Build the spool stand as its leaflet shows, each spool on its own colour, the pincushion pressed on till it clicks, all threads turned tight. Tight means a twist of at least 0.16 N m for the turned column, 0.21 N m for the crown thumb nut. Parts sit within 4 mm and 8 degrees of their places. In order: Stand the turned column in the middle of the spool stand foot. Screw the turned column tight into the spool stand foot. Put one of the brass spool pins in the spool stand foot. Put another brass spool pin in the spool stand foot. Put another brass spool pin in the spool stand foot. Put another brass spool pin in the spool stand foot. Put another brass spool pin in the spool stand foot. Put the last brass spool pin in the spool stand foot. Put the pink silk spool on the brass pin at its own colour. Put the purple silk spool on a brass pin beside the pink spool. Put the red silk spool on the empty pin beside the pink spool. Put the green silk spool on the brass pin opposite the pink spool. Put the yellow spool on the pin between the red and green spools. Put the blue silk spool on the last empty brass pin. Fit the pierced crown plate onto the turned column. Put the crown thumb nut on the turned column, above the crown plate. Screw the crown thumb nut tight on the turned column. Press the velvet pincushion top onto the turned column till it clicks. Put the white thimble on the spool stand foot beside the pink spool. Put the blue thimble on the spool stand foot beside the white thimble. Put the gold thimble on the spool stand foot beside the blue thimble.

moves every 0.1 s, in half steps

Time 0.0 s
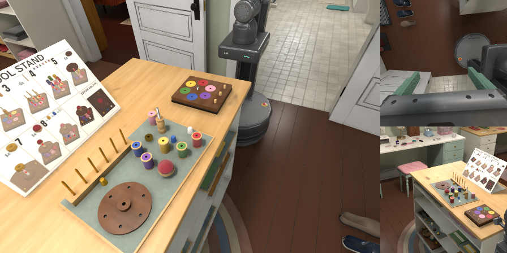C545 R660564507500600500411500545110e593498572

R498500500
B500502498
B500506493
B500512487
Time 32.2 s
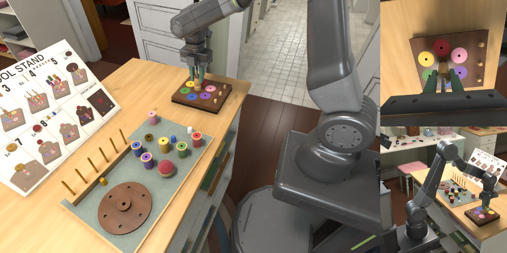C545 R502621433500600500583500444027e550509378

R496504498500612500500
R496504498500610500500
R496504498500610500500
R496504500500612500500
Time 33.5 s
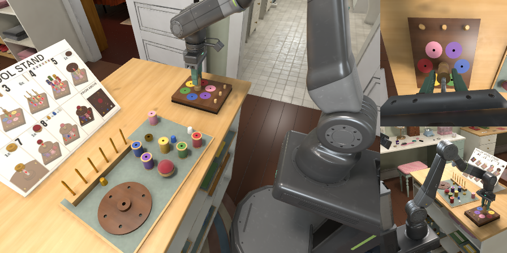C545 R502621433500600500464500407034e550509378

R496502498500492500500
R498502498500452500500
R498504498500412500500
R498504500500394500500
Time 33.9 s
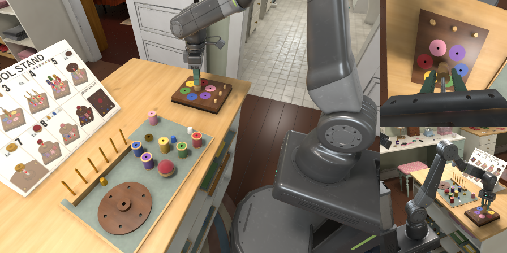C545 R502621433500600500498500400035e550509378

R496502500500390500500
R496502500500388500500
R498502500500388500500
R498504500500390500500
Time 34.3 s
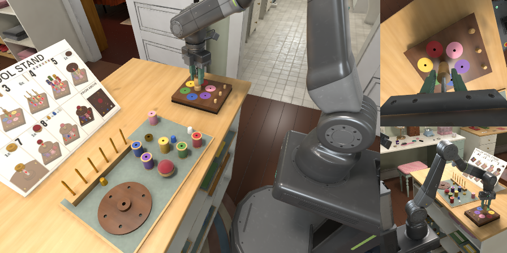C545 R502621433500600500573500431035e550509378

R498504500500390500500
R496504498500390498500
R496502498500390498500
R496502500500390500500
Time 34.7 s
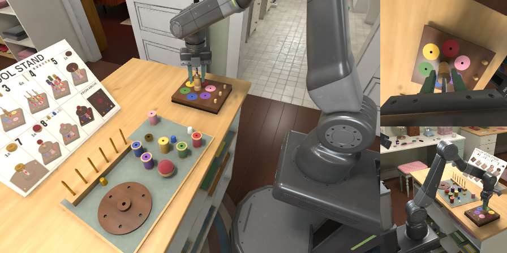C545 R502621433500600500600500507035e550509378

R498502500500390500500
R498504500500388500500
R496504500500388500500
R496502500500390500500
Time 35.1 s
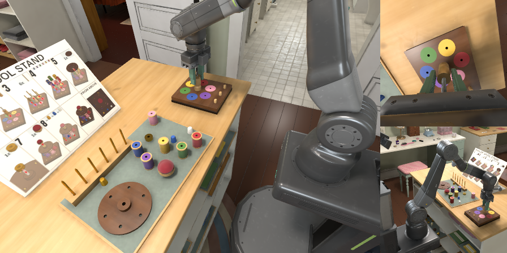C545 R502621433500600500561500579035e550509378

R498502498500390500500
R498502498500390500500
R498504500500390500500
R496504500500390500500
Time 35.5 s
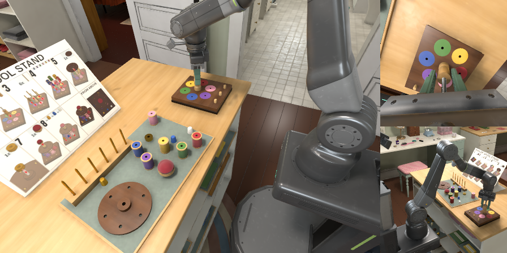C545 R502621433500600500483500599035e550509378

R496502500500388500500
R496502500500388500500
R498502500502390500500
R498504500502390500500
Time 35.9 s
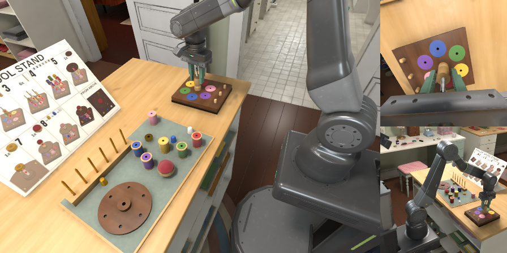C545 R502621433500600500415500553035e550509378

R496504498500390500500
R496504498500390500500
R498502500500390500500
R498502500500388500500
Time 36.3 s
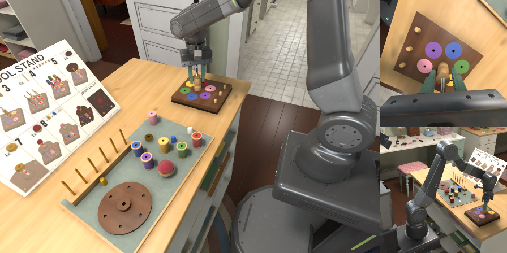C545 R502621433500600500404500474035e550509378

R496502500500396500487
R496504500500436500500
R498504500500478500500
hold
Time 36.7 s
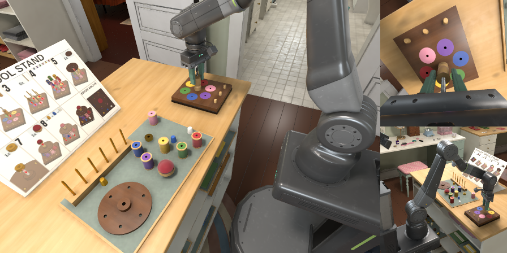C545 R502621433500600500428500431035e550509378

hold
R496502498
hold
R496502498500500498494
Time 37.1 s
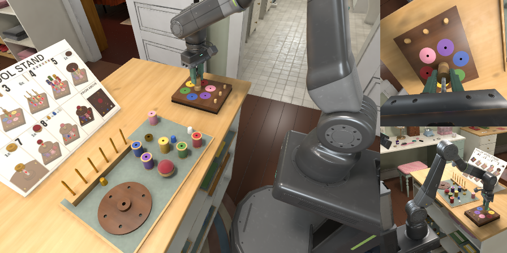C545 R502621433500600500428500431026e550509378

hold
R496502498500500500500
hold
R496502498500508500500
R496502498500546500500
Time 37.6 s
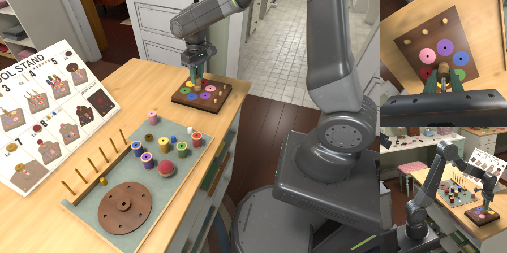C545 R502621433500600500423500436026e550509378

R496502498500588500500
R496502498500608500500
R496502498500612500500
R496502498500612500500
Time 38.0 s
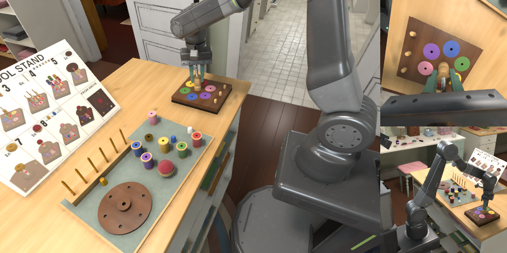C545 R502621433500600500400500509026e550509378

R496502498500612500500
R496502498500612500500
R496502498500612500500
R496502498500612500500
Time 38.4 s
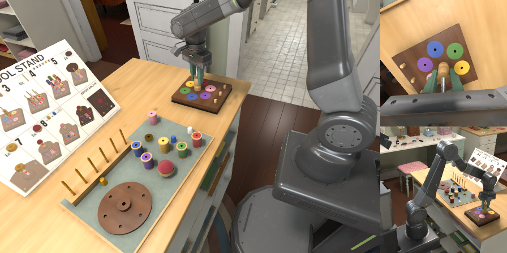C545 R502621433500600500439500580026e550509378

R496502498500612500500
R496502498500612500500
R496502498500612500500
R496502498500612500500
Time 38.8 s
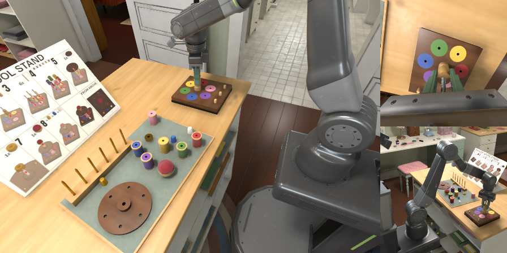C545 R502621433500600500518500598026e550509378

R496502498500612500500
R496502500498612500500
R496502500498612500500
R496502500500612500500
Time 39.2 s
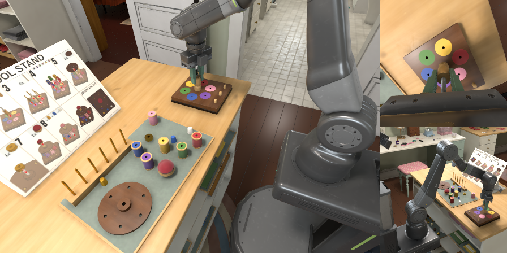C545 R502621433500600500585500552026e550509378

R496502500500612500500
R496502500500612500500
R496502500500610500500
R496502500500610500500
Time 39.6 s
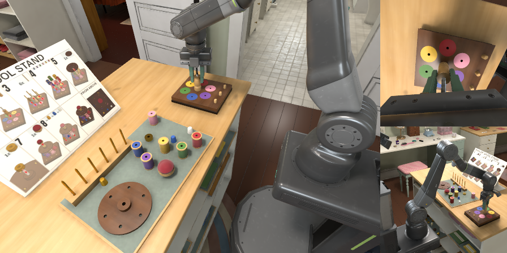C545 R502621433500600500596500472026e550509378

R496502500500612500500
R496502500500612500500
R496502500500610500500
R496502500500610500500
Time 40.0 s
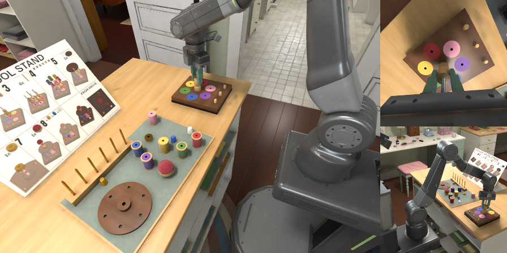C545 R502622433500600500544500410026e550509378

R496502500500610500500
R496502498500610500500
R496502498500604500500
R496502498500566500500
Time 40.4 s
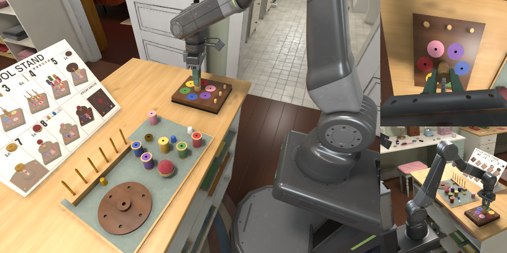C545 R502622433500600500469500405026e550509378

hold
hold
R496502498500500500500
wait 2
R496502498500498500510
R496502498500498500509
hold
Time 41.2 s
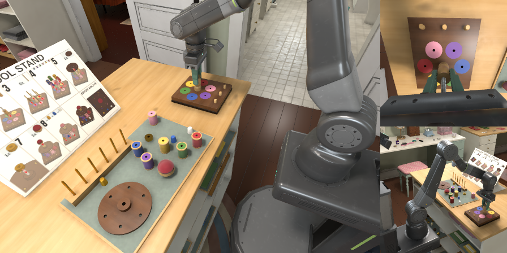C545 R502622433500600500464500407026e550509378

hold
R498504500500492500500
R498504500500454500500
R498504500500414500500
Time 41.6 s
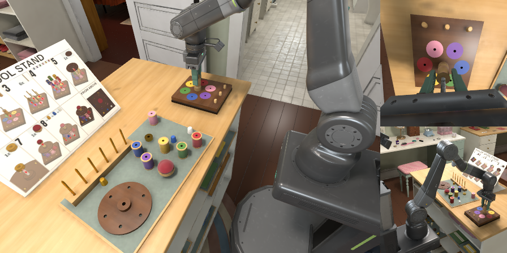C545 R502622433500600500478500402035e550509378

R498504500500396500500
R498502500500394500500
R496502498500392500500
R496502498500392498500
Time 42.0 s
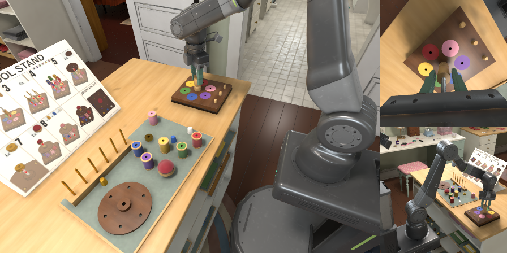C545 R502621433499600500555500416035e550509378

R498504500500392498500
R498504500500392500500
R498502500500392500500
R496502500500392500500
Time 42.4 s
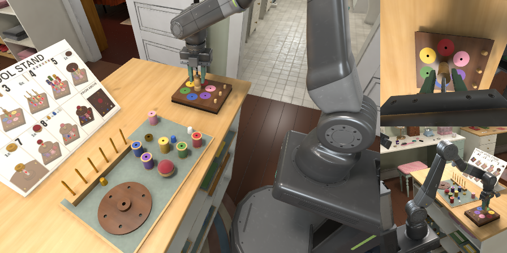C545 R502622433500600500598500482035e550509378

R496504500500392500500
R496504500500392500500
R498502498500392498500
R498502498500392498500
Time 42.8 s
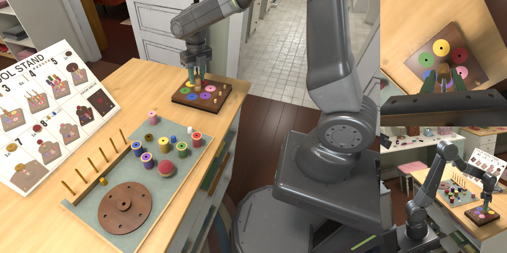C545 R502622433500600500580500559035e550509378

R496502500500392500500
R496504500500392500500
R498504500500392500500
R498502500500400500465
